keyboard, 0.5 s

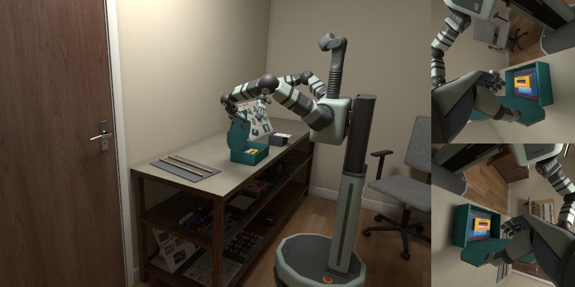R 290 395 1927, -41 91 -6, 18 1 -98, 62, tips 12 2 104, 17 77 106, 4 76 105, -10 77 102. L 135 400 1652, -14 92 36, -94 -1 -35, 61, tips 13 -2 105, 18 -76 105, 3 -77 105, -11 -77 102. Base. Camera 1413, 1 29 96, 100 -2 0

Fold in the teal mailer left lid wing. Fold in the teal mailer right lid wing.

R> a48 f23 e1 L> a26 f20 w39 i1 q1
